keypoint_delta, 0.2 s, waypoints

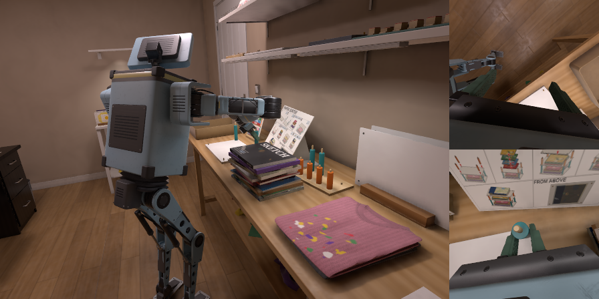R 157 415 1449, 55 82 17, 31 -1 -95, 23. L -405 240 1679, 0 100 3, 58 -2 81, 110. Base. Camera 535, -2 31 95, 100 7 0

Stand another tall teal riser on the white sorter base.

R500506499507500478493501522 L500500500
